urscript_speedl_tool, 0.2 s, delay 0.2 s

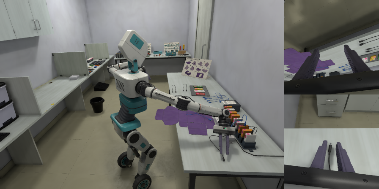R 484 804 831, -18 71 -68, -97 0 26, 25. L 40 647 1881, 53 82 -24, 41 0 91, 70. Base. Camera 860, -2 40 91, 100 6 0

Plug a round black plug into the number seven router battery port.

speedl(in_tool([-0.046, -0.003, 0.052, 0.03, -0.04, -0.02]), a=5) # right
rq_move(208) # right
speedl(in_tool([0.000, 0.000, 0.000, 0.00, 0.00, 0.00]), a=5) # left
rq_move(115) # left
set_base([0.000, 0.000, 0.00])
